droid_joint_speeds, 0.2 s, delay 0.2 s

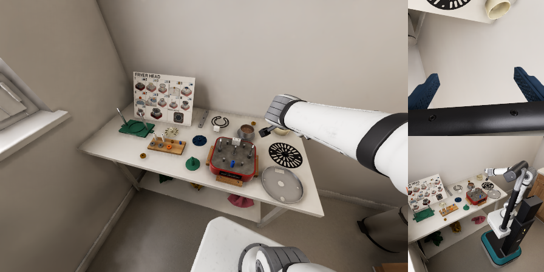R joints -24 -14 130 -68 47 -65, 484 20 290, 72 -43 -54, 63 73 26, 110. Torso joints 395. Base. Head 24 46. Camera -3 183 608, 64 28 -72, 41 -91 0

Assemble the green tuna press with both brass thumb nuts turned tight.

[0.25, 0.51, -0.57, 0.76, 0.01, 0.56, 0.00, 0.000, 0.000, 0.000, 0.00, 0.00, 0.00]
